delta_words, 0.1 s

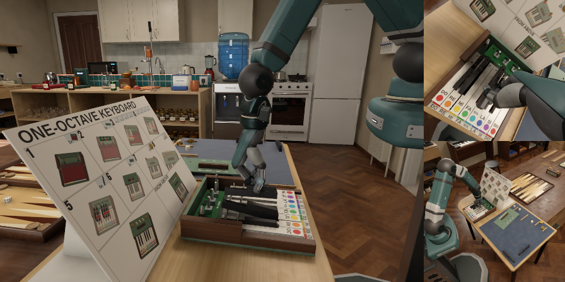R 123 262 538, 58 80 -18, -76 60 24, 0, tips 45 61 110, 20 47 120, 6 40 64. Base. Camera 341, 0 28 96, 100 1 0

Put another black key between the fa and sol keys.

R right 1 down 3 away 2 cw 1 tipright 2t497498502i500500500m500500501 B500500500
